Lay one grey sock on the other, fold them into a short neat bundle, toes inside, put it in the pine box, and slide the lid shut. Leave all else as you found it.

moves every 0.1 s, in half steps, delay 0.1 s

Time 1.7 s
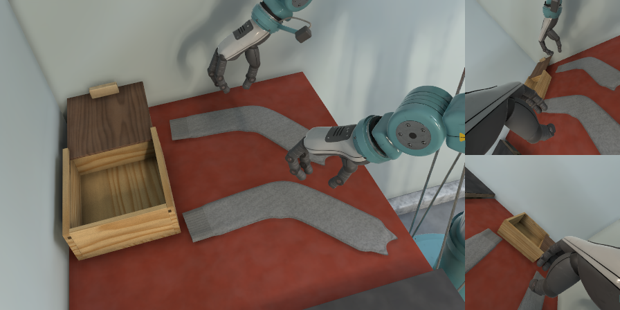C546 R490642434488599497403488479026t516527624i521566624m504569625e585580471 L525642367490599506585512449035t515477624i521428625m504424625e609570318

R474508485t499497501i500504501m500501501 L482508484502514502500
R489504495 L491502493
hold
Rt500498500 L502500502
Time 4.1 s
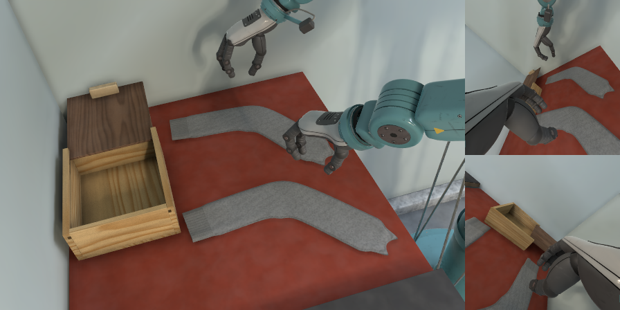C546 R495643450486599498402486489030t515524624i521569625m504569626e591578474 L526643380490599509575514435042t515482624i521425625m504424625e602564328

hold
Re504512504 L500498500e501506492
Le499510488
R500498500e505520507 Le500512486
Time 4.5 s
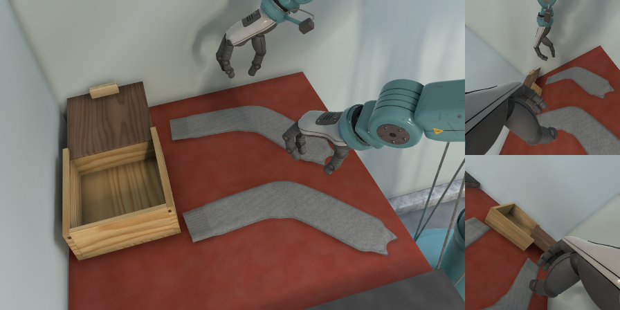C546 R495643450486599498402486489030t515524624i521569625m504569626e592578475 L526643380490599509575514435042t515482624i521425625m504424625e602565327

Re503518506 Le499512488
Re503520506 Le502514486
Re503522508 Le500516486
Re503526508 Le500518484
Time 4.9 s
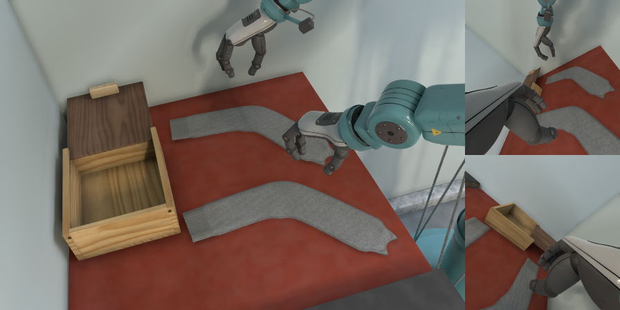C546 R495643450486599498402486489030t515524624i521569625m504569626e592583476 L526643380490599509575514435042t515482624i521425625m504424625e602568324

Re503528508 Le500518484
Re503528508 L500498500e500520482
Re501530508 Le500522482
Re501534508 Le500524482
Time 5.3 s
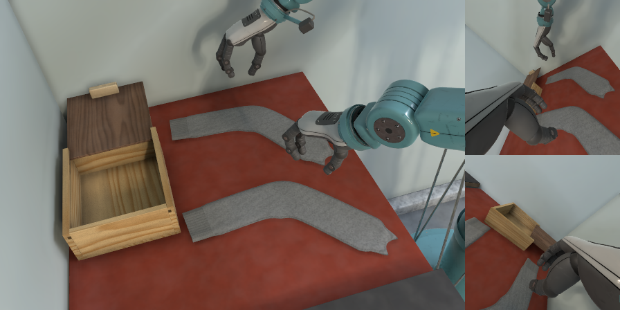C546 R495643450486599498402486489030t515524624i521569625m504569626e593588478 L526643380490599509575514435042t515482624i521425625m504424625e602571321

Re501536508 Le500526482
Re499536508 Le498526484
Re499536510 Le498526482
Re497538510 Le498528482
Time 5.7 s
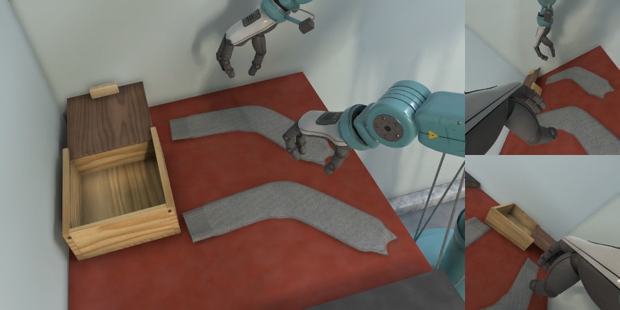C546 R495643450486599498402486489030t515524624i521569625m504569626e593596480 L526643380490599509575514435042t515482624i521425625m504424625e602577317

Re495540509 Le496530483
Re495540507 Le496530483
Re493540507 Le496528483
Re491538507 Le494528485
